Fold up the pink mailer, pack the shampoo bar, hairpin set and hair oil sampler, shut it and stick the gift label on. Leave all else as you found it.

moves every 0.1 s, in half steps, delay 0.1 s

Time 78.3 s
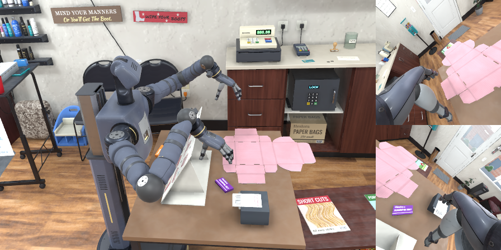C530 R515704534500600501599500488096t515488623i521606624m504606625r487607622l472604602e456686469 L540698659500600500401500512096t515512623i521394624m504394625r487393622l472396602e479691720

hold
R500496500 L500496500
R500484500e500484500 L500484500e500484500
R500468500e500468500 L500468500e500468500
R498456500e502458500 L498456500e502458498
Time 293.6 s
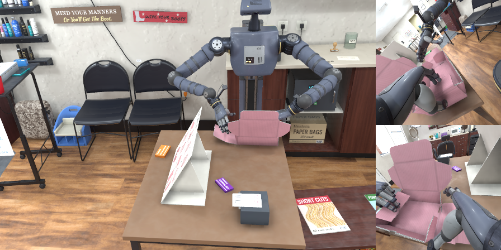C530 R549740661573567487481501402096t515463606i521630607m504631608r487631605l469624584e466704753 L601744652480598503597520486050t515485624i524420625m506420625r490459566l479461560e690693698

R504554476477498490500 Lm499502501
R503556474483498494500
R504550476
R510532479
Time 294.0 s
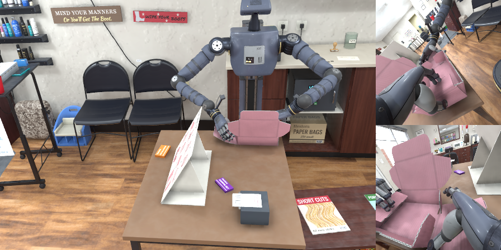C530 R550752656576561480483490402096t515463606i521630607m504631608r487631605l469624584e471711753 L601744652480598503597520486050t515485624i524420625m506420625r490459566l479461560e690693698

R523514488500502500500
R522504496 Lm500502502
R510500497
R502500498
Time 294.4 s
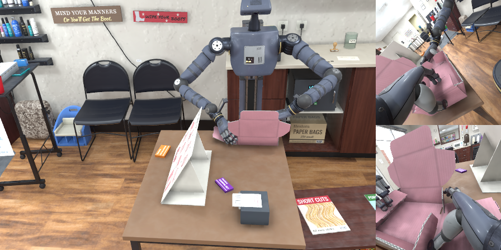C530 R553753654576561479482490402096t515463606i521630607m504631608r487631605l469624584e475715752 L601743652480598503597520486050t515485624i524420625m506421626r490459566l479461560e690693698

hold
Rt500501501i500499501m500499501r500499501l501499502 Lm500501501
Rt500508507i500491508m500490508r500491508l502495506 L504510500
R504500498t500509508i500498501m500499500r500494505l501496505 L504506500
R502498500t501508505i500496502m500499499 L502502500
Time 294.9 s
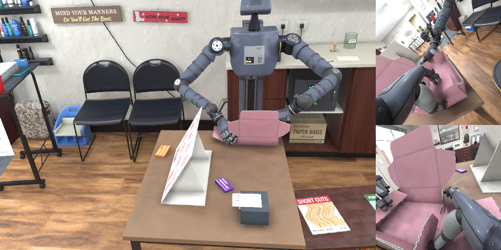C530 R553753654576561479482490402096t514466609i521627610m504626613r487626609l471622588e475715752 L601743652480598503597520486050t515485624i524420625m506421626r490459566l479461560e690692698

R502496502498500500500t501509505i500496501m500501498 L502498500
R498494502t501504502i500498501m500500499 L500498502
R498494502t501501501m500499501r500498502l501498502 Lm500500499
R496494502498502500500t502500500i501500501m500499501 L500500500t500498501
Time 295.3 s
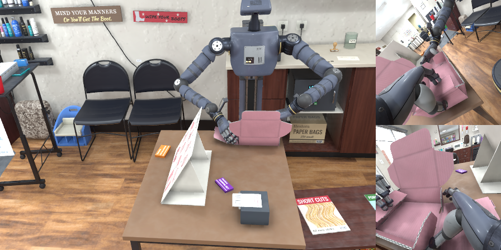C530 R553752654576561479482489402096t513472612i520625610m504627610r487624610l471620589e474715752 L602743652481598503597519486052t515487624i524420625m506421627r490459566l479461560e691692698

R496494504
Ri500499501m500499501r500499501 Lt500497500
Rt501502501i500498501m500499501r500499501l500499501 Lt500497500m501501500
Rt500503502i500498501m500499501
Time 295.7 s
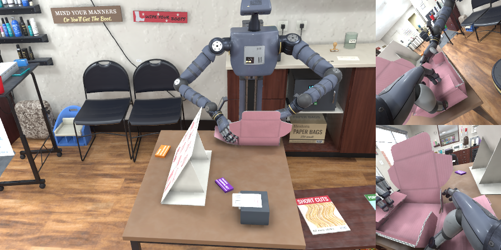C530 R553751655576561478481488402096t515472612i521624611m504625612r487622612l472618591e474715754 L602743652481598503597519486052t515487625i524420625m506420626r490459566l479461560e690692698

Lt500497500
Rt500500501
Lt500496499
R494496501500498498500r500499500 Lm500501499
R471476507501494488500t500502501i500499501m500499501r500498501l500499501
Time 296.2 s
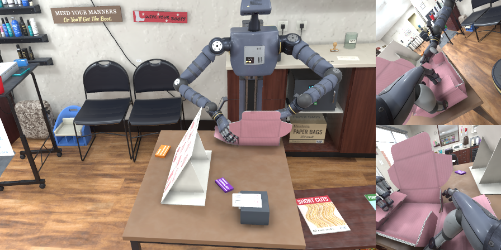C530 R553751655576561478481488402096t515472614i521623612m504625612r487622613l471618592e473714754 L602743652481598503597519486051t515487624i524420625m507420626r490459566l479461560e690692698

R453458511504492480500t500503502i500498502m500498502 Lt500496500
R457460508504492476500t500505503i500497503m500497503 Lm499502500
R472472503504492476500t500501501i500499502
R476476498504492478500t501503501i500499500m500499500e479406450
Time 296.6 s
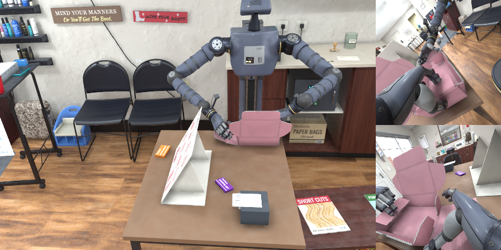C530 R545743657586549484486493401096t515476616i521621614m504622615r487620613l472617593e463693747 L602743652481598503597519486050t515485624i524420625m506420625r490459566l479461560e690692698

R482484500505494485500t501516506i500493503m500496501
Rt500498499i500498501m500498502 Lt499498500
Rt500505502i500496502m500498501 Lt499499500m500503500
Rt501514504i500492504m500496502
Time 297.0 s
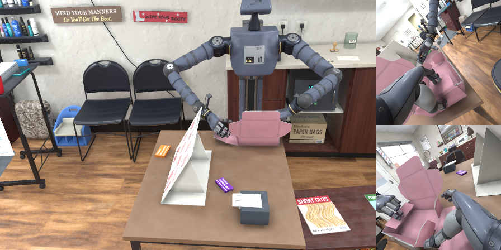C530 R543740657590541487488496401096t515482619i521617616m504619616r487620614l472617593e461685743 L602743652481598503597519486049t515485624i524420625m506420625r490459566l479461560e690692698

R500500500t500499500i500501500m500500501 L500500500
R494492501501498492500t500489496i500504499
R484480502502492482500 Lt500499500
R478476502504490478500t500492496 L500502500498500500500
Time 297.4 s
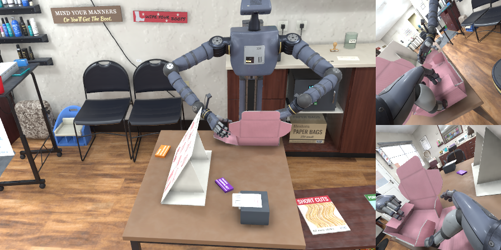C530 R542739657592537489489497401096t515479618i521617617m504619617r487620614l472617593e461682742 L602743652481598503597519486050t515485625i524420625m506420625r490459566l479461560e690692698

R480478502504490478500
R488486503502492484500 Lt500499499
R496494500
hold
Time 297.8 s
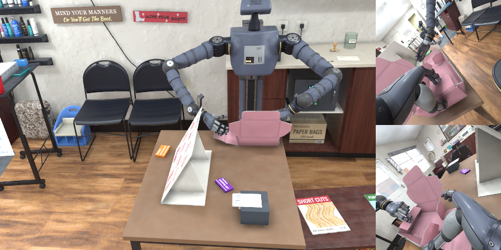C530 R538734658597524496496500400096t515475616i521618616m504619617r487620614l472617593e461679740 L602743652481598502597519486050t515485624i524420625m506421625r490459566l479461560e691692698

hold
Lt500499500
Rm500498500 Lt500500501
R500500500t500503503i498497503m500477503r500490504l500497502
Rt503507505i496492506m500444491r500453501l502474513
Rt502511506i495488506m502433467r502426475l505441507
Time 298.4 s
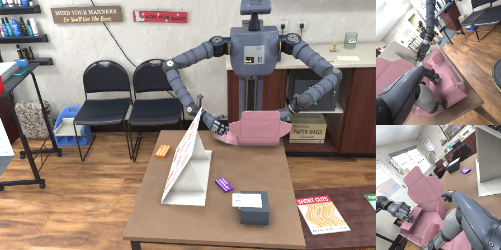C530 R538734658597524496496500400096t516478618i519616619m504592619r487603618l472609598e461679740 L602743652481598502597519486050t515486625i524420625m506421625r490459566l479461560e691692698

Rt500510505i496490505m502452460r502437456l507429477
Rm502479468r503470458l505450458
Rt498503501r501493478l503481464
Rm500498493 Lt500500499
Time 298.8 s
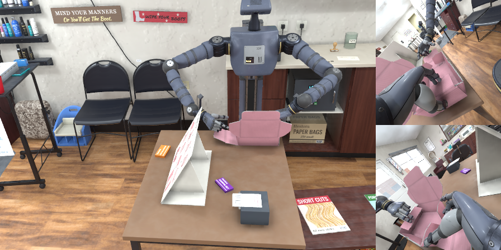C530 R538734658597524496496500400072t516488623i515606623m506544577r490541572l478538567e461679740 L602743652481598502597519486050t515486625i524420625m506421625r490459566l479461560e691692698

Rr500500498l501500496
Rr500500498l501500498
Rr500500498l501500498
Rr500500498
Rr500500498l500500498 Lt500500501
R502500500r500500498
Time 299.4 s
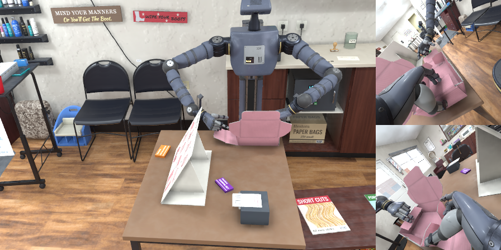C530 R538734658597524496495500400072t515488623i515606624m506543574r490540568l479538561e461679740 L602743652481598502597519486050t515486624i524420625m506421625r490459566l479461560e691692698

R513502493501506492500r500500498
R527508487504510481500l500501499
R540512482506512477500
R548512477508512477500
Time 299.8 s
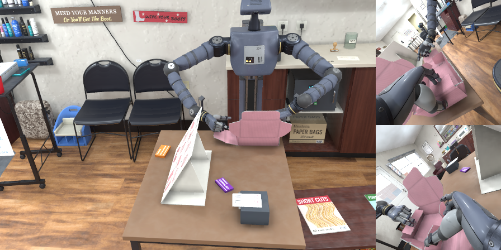C530 R544735655599514490490503401072t515488623i515606624m506543574r490540567l479539560e464685738 L602743652481598502597519486051t515486625i524420625m506421625r490459566l479461560e691692698

R550516477515508485500
R546520481519504492500
R531518489516502496500
R512514499
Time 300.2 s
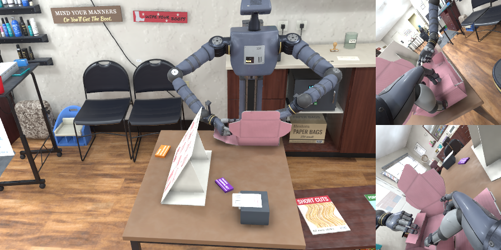C530 R553739651599507488487516402072t515488623i515606624m506543574r490540567l479539560e468692734 L602743652481598502597519486051t515486625i524420625m506421625r490459566l479461560e691692698

R501508508
R499506514504500500500
R500506516
R502506518506500501500i497498500
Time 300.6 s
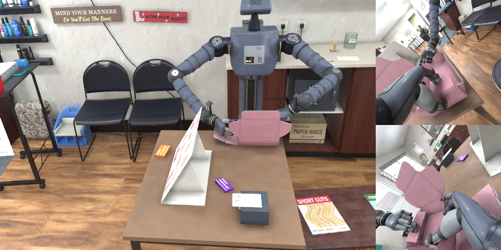C530 R553739653599506487486517402072t515488623i518607623m506543574r490540567l479539560e468692735 L602743652481598502597519486051t515486625i524420625m506421625r490459566l479461560e691692698

R502508518506500501500i496498500 Lt500499499
R500508518506500499500 Lm501501500
R499508510506500499500i495499500 Lt501499499
R498508504i495500499
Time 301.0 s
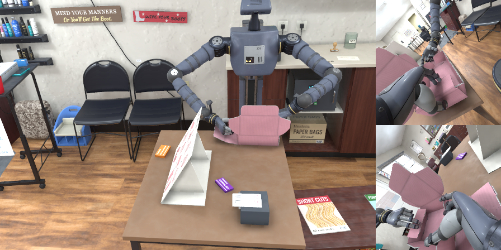C530 R554739656599507487486519403071t515488623i517604624m506543574r490540567l479539560e467692737 L602743652481598502597519486051t515486624i524420625m507421625r490459566l479461560e691692698

Ri494501499 Lm500500499
Ri494502498
Ri494502498 Lt500498501m499500500
Ri495501498
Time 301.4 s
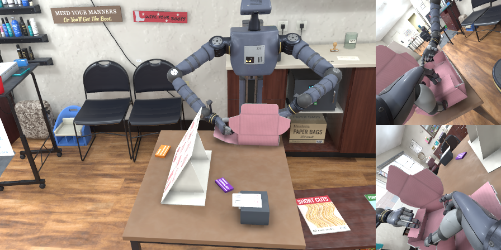C530 R554739656599507487486519403070t515488623i516602624m506543574r490540567l479539560e467692737 L602743652481598502597519486051t515487624i524420625m507421625r490459566l479461560e691692698

Ri495501499
Ri495500500
Ri495499500
Ri496498500
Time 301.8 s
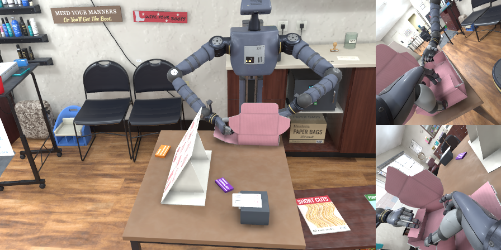C530 R554739656599507487486519403068t515488623i515599625m506543574r490540567l479539560e467692737 L602743652481598502597519486051t515486625i524420625m506421625r490459566l479461560e691692698

Ri496499500
Ri497500500
hold
Lt501498499
Ri498501499 Lm500500501
hold
Ri498502499
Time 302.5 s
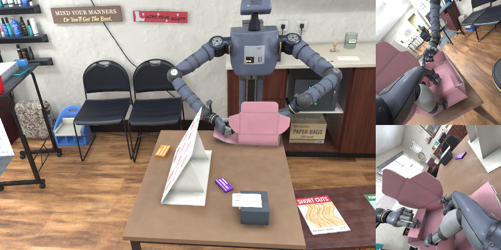C530 R554740656599507487486519403067t515487623i515596626m506543574r490540567l479539560e467692737 L602743652481598502597519486051t515486624i524420625m506421625r490459566l479461560e691692698

Lt500498500
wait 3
R498512502494500501500 Lt500497500
R498516502484500504500e508514497
R500518502480500504500i498501499 Lm500500499
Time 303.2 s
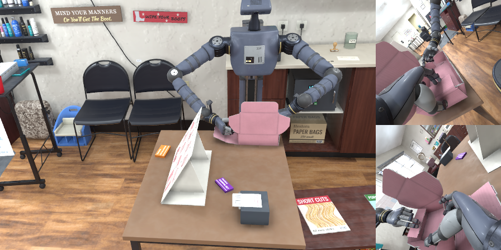C530 R554740656599506487486515402067t515487623i515597626m506543574r490540567l479539560e467694737 L602743652481598502597519486050t515486624i524420625m506421626r490459566l479461560e691692698

R500518502480500504500
hold
R498510500498500500500i498501500 Lt500498501m500501500
Rt496501500
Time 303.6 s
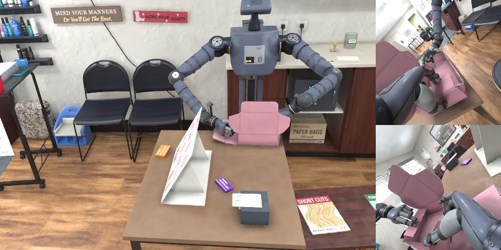C530 R554742656599507486486503401067t519487623i516596625m506543574r490540567l479539560e469696737 L602743652481598502597519486050t515485624i524420625m506420625r490459566l479461560e691692698

Rt495501500i498500500
Rt494501500 Lt500498500
Rt494507502i498497501 Lm500502500
R498510498500500502500t495512503i499495501r500500499
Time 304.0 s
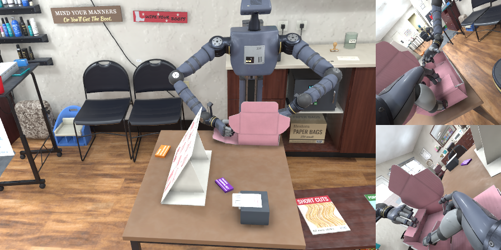C530 R554742656599506486486503401067t519487623i516596626m506543574r490540567l479539560e469696737 L602743652481598502597519486051t515486625i524420625m506420625r490459566l479461560e691692698

R498510496498500502500t496528504i500480501m500500498r500500497l500500498 Lt500498499
R498510496t497541501i501466498m501500497l501500497
R498510496498500502500t498541497i502463495m501500497r500500497
R497508494496500502500t499530493i502476494m500500497r500500497l501501497 Lm500499500
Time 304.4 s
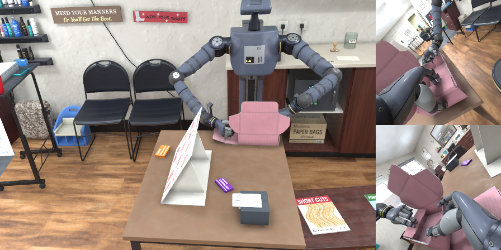C530 R554743655599507486486502401022t519519627i517570627m506543572r490540564l479539558e469697736 L602743652481598502597519486050t515486624i524420625m506422625r490459566l479461560e691692698

R499506494496500500500t497506497i500500499m500500497r500500497
R499502494496498500500t497485502i498518504m500500497r500500497l500500498
R497502494496500500500t497473504i497528505m500500497r500500497l500500498
Rt497475502i498527503m500500497l500500498
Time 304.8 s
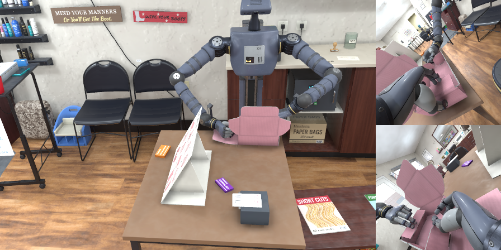C530 R554742654599507486486498401006t519531624i517562625m507543568r490540561l479540555e470697735 L602743652481598502597519486050t515485624i524420625m506421625r490459566l479461560e691692698

Rt496479501i498522501m500500497r500501497l500501498
Rt495484500i498517500r500501498
R496516500t494486500i497514499m500501499r500502500
Rt494488499i497512498m500501502l500500501
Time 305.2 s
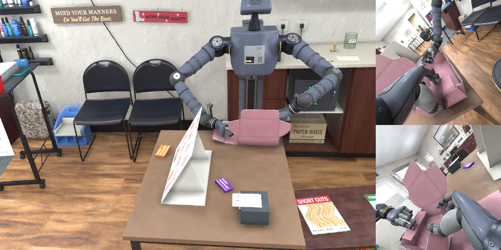C530 R554742654599506486486497401033t521514626i518580628m507543565r490541558l478541552e470697735 L602743652481598502597519486050t515486624i524420625m506420625r490459566l479461560e691692698

Rt494488499i497511498m500500503r500500503l500500502
Ri497511499m500500504l501499503
R496514500t493490499i498511499l500500502
R496506500t493488499i498513499m500500503r500500502l500500502
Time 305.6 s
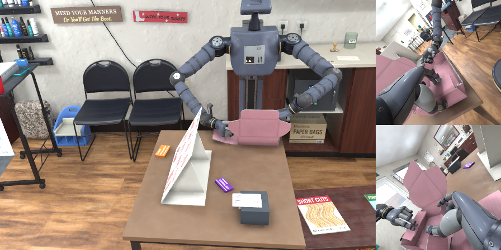C530 R554741654599506486486497401040t522509626i518585627m506544568r490541561l479540555e470697735 L602743652481598502597519486050t515486624i524420625m506420625r490459566l479461560e691692698

R496492500504500502500t493483498i498517498m500500504r500500502l500499502
R491474495514500501500t494481497i498517497m500500505l501499504
R489458491522500498500t495485497i498510497r500500502l501499503 Lm500501500
R491464489520500496500r500500502 Lt500499500
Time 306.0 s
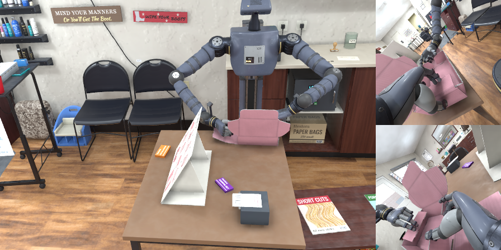C530 R553738653599507486486505401066t516492624i516603625m506544573r490541563l479539558e467692736 L602743652481598503597519486050t515485624i524420625m506420625r490459566l479461560e691692698

R493482487514500499500t499498500r500500502l500500501 Lt500499501
R495494488508500499500i500501500r500500502 Lt500500501
hold
Rr500499501
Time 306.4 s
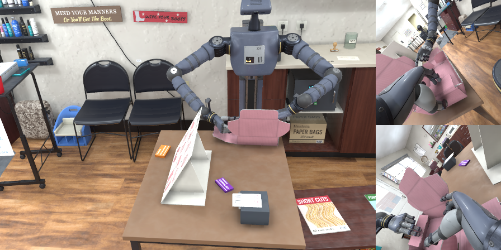C530 R551734650599507486486514402072t515487623i515606623m506544574r490541565l479539560e466689735 L602743652481598502597519486050t515485625i524420625m506420625r490459566l479461560e691692698

L500500502
Lt500500499
hold
hold
hold
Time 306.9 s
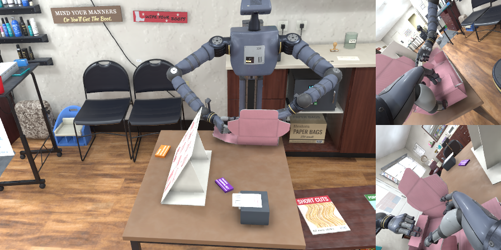C530 R551734650599507487486514402072t515488623i515606624m506544574r490540566l479539560e467689735 L602743652481598502597519486050t515486624i524420625m506421625r490459566l479461560e691692698

hold
R500498502
R500498504500498500500
R500500502
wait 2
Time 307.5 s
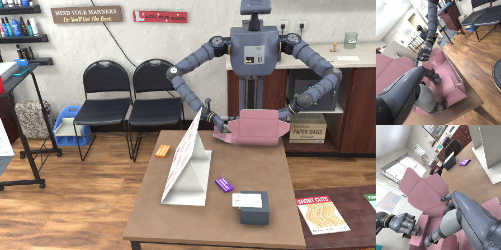C530 R551734651599507487486514402072t515488623i515606624m506544574r490540566l479539560e466689735 L602743652481598502597519486050t515486624i524420625m506421625r490459566l479461560e691692698

R510512517496502500500
R517522532494502501500
R510522525500500500500
R503516508506500499500 Lm500501501
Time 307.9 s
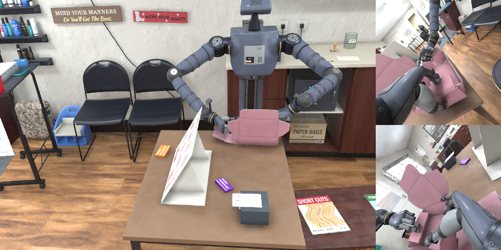C530 R553737655599507486486512402072t515488623i515606624m506544574r490540566l479539560e467692738 L602743652481598502597519486050t515486624i524420625m506421625r490459566l479461560e691692698

R500514502506500499500
R502512504504500500500
R503508510504500500500
R501506514504500500500i498499500
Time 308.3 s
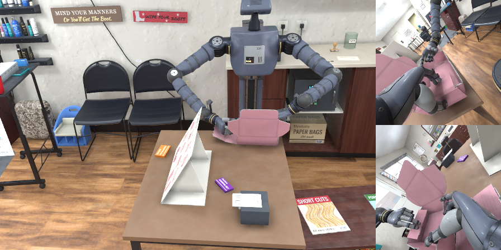C530 R554739656599507487486515402072t515488623i517606624m506544574r490540566l479539560e467693738 L602743652481598502597519486050t515486624i524420625m506421626r490459566l479461560e691692698

R501506514506500499500 Lm499500499
R501506512506500499500i497499500
R501504512506500499500
R501504512506500499500i496501499
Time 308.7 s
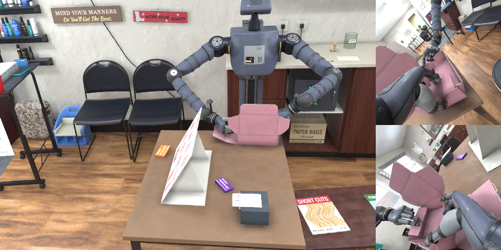C530 R554740659599507487486518403071t515488623i517605624m506544574r490540566l479539560e466693740 L602743652481598502597519486050t515485624i524420625m506421625r490459566l479461560e691692698

R501506506
R500506502 Lm501500500
hold
hold
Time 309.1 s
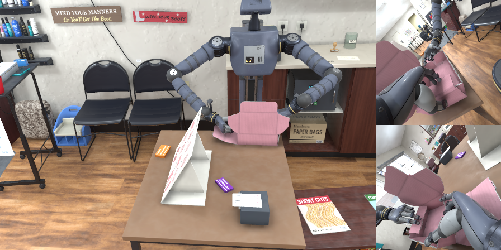C530 R554740660599506487486519403071t515488623i516604624m506544574r490540566l479539560e466693740 L602743652481598502597519486050t515485624i524420625m506421625r490459566l479461560e691692698

Ri496501499
R500506500504500500500
Ri496500499
Ri496499499
Ri496498500
Ri496498500
Ri496496501
Ri496495501
Ri496495501
Ri496495501
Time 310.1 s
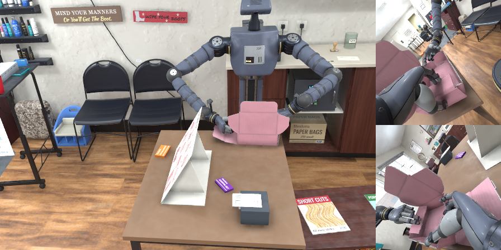C530 R554740660599506487486519403069t515488623i515600625m506544574r490540566l479539560e466693740 L602743652481598502597519486050t515485624i524420625m507421625r490459566l479461560e691692698

hold
Ri497497500
hold
Ri498499500
hold
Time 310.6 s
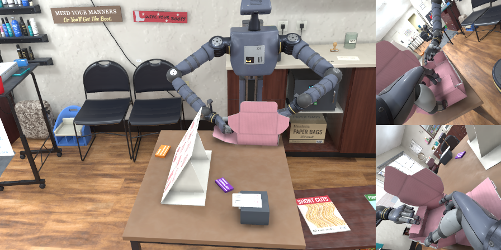C530 R554740660599507487486519403067t515488623i515596626m506544574r490540566l479539560e466693740 L602743652481598502597519486050t515485624i524420625m507421625r490459566l479461560e691692698

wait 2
L500500500500500502500t500499500i500501500
Ri498500500 L504500500503500514500t500496500i500502500m500502500
L510498497505502526500t501492500i500504500m500504500r500500498l500500498
Ri498500499 L512496497505502532500t500500501i500501500m500501500r500501500l500501500
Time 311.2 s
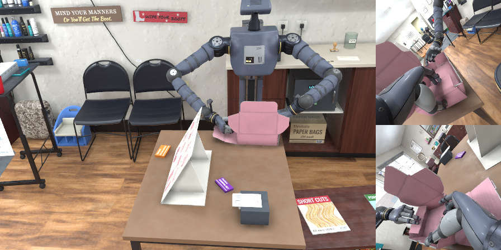C530 R554740660599507487486519403067t515488623i515597626m506544574r490540566l479539560e466693740 L602743652471596504595529486046t515483624i524422625m507422625r490459566l479461559e692695700

R500506500i498501499 L512496499505500534500t500502500m500499500r500500501l500500501
L510498499505500534500r500500501l500500501
Ri498503499 L510498497505502532500i500499500
L510498497505502532500
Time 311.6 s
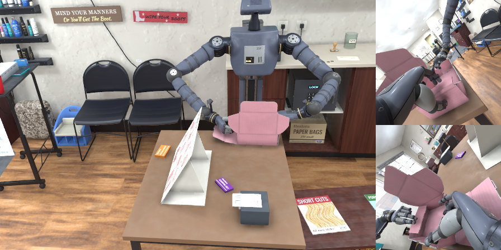C530 R554740660599507487486519403067t515488623i515597626m506544574r490540566l479539560e466693740 L604741652448585508584552487048t515485624i524422625m507422625r490460566l478461560e692702705

R498506498 L514498497505502532500
Ri498502499 L540498494504502524500e503512512
L563492492501500514500e519496512
L558468498498496498500e542476518
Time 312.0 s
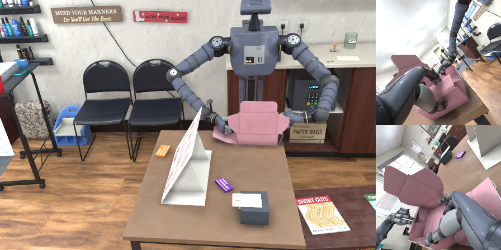C530 R554740659599506487486519403067t515488623i516595626m506544574r490540566l479539560e466693740 L612740651434574510573567488049t515485624i524422625m507422625r490460566l478461560e693705709

Ri498502500 L534446515494494482500e558456522
L507450531489490475500
L488472545485486471500
L479484550485486471500
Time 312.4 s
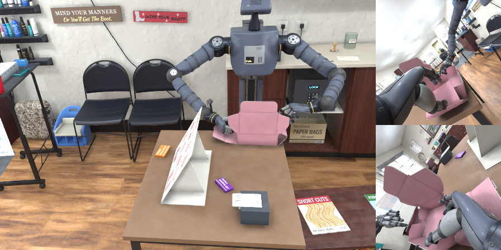C530 R554740659599506487486519403067t515488623i515596626m506544574r490540566l479539560e466693740 L615731657447585499584553489049t515485624i524422625m507422625r490460566l478461560e706696715

Ri498502499 L477486551485486473500
Ri498503499 L477486551485486473500
L477486551485486471500
Ri498504498 L477488551485486471500
